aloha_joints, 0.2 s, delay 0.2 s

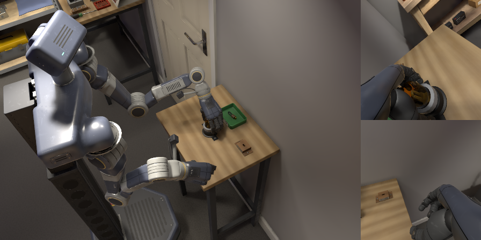R joints 46 -3 -10 139 29 -94 23, 378 -262 171, 33 47 -82, 82 -57 0, 20, tips 15 23 124, 15 72 125, 7 43 74, -10 40 66, -22 39 59. L joints -14 36 3 71 33 -94 -66, 510 1 49, 0 1 -100, -11 99 1, 68, tips 15 -4 124, 22 -88 125, 4 -88 125, -13 -88 122, -27 -87 110. Torso joints 630. Base. Camera 171 -856 1197, 15 63 -76, 93 -35 -10
[-0.251, 0.635, 0.054, 1.246, 0.575, -1.642, -1.147, 0.71, 0.015, -0.004, 0.124, 0.022, -0.088, 0.125, 0.004, -0.088, 0.125, -0.013, -0.088, 0.122, -0.027, -0.087, 0.110, 0.807, -0.046, -0.166, 2.424, 0.498, -1.639, 0.403, 0.21, 0.015, 0.023, 0.124, 0.015, 0.072, 0.125, 0.007, 0.043, 0.074, -0.010, 0.040, 0.066, -0.022, 0.039, 0.059, 0.630, 0.000, 0.000, 0.000]

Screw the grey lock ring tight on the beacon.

[-0.440, 0.410, 0.078, 1.579, 0.091, -1.353, -0.200, 0.69, 0.015, -0.006, 0.124, 0.022, -0.088, 0.125, 0.004, -0.088, 0.125, -0.013, -0.089, 0.122, -0.027, -0.090, 0.109, 0.806, -0.046, -0.167, 2.423, 0.496, -1.638, 0.403, 0.21, 0.015, 0.023, 0.124, 0.015, 0.072, 0.125, 0.007, 0.043, 0.074, -0.010, 0.040, 0.066, -0.021, 0.039, 0.059, 0.630, 0.000, 0.000, 0.000]
